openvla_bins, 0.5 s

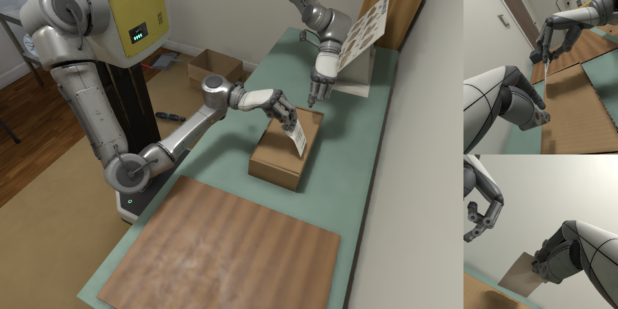R 164 -93 783, 71 66 25, 55 -31 -78, 0, tips 18 46 133, 25 55 136, 9 57 134, -11 48 128. L 252 -169 884, -13 78 61, 15 -60 79, 0, tips 17 -39 135, 17 -63 136, 7 -48 80, -11 -44 72. Base. Camera 1525, 0 -65 -76

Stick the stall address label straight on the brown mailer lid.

124 128 173 128 128 128 0 128 128 129 128 129 129 129 127 128 128 128 128 134 154 112 126 125 140 1 129 120 126 129 135 127 128 129 127 128 128 127 128 128 128
